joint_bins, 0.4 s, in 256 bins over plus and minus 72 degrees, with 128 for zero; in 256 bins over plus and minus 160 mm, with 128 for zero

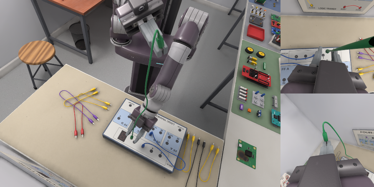R joints -11 2 11 73 59 32 -36, 568 17 585, 75 62 -23, 50 -76 -42, 3. L joints -16 47 -12 98 30 13 -38, 619 7 157, 52 -26 -81, -45 -89 0, 34. Torso joints 713. Base. Camera 841 -3 806, -56 0 -83, -18 97 12

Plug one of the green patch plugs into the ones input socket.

128 128 128 128 128 128 128 0 127 130 127 125 123 129 133 93 128 128 128 128
